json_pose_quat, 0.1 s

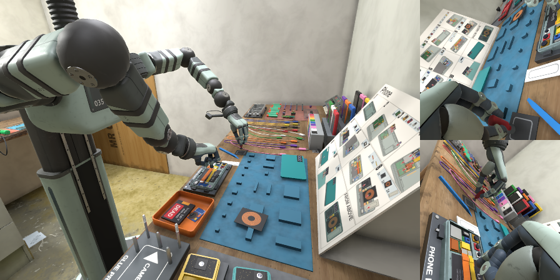R 422 71 39, 22 24 -95, 61 73 32, 0, tips 18 37 68, 15 39 104, 5 36 63, -9 34 56. L 487 269 47, 18 -10 -98, -73 65 -20, 5, tips 12 -30 105, 20 -48 105, 5 -47 105, -9 -36 47. Base. Camera 614 -508 381, -29 88 -38, 95 29 -6
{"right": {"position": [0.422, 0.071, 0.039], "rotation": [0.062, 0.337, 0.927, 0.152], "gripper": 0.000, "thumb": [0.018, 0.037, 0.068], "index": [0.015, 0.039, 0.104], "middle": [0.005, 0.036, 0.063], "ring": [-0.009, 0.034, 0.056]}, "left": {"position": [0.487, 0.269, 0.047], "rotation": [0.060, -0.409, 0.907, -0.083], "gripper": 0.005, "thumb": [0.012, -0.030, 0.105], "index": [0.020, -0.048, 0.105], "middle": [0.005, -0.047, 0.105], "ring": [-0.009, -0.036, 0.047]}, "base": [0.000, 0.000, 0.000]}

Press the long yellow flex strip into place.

{"right": {"position": [0.423, 0.070, 0.039], "index": [0.015, 0.040, 0.105], "ring": [-0.009, 0.033, 0.057]}, "left": {"position": [0.487, 0.268, 0.047], "gripper": 0.000, "thumb": [0.014, -0.039, 0.102], "index": [0.018, -0.042, 0.103], "middle": [0.005, -0.045, 0.104]}}
